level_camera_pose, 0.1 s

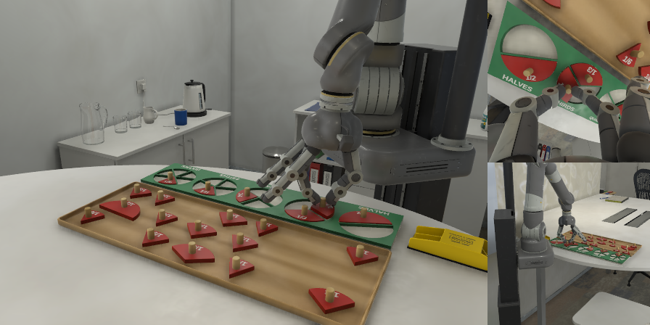R 164 344 741, -4 100 0, -100 -4 -1, 9, tips 0 -18 176, 30 114 166, 0 14 178, -30 120 161. Base. Camera 393, 0 35 94, 100 -1 0
R541586435496600500400496499009t500500500i500500500m500500500r500500500 B500500500

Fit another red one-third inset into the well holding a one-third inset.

R541587435496600500400496499005t500501499i500505495m500498499
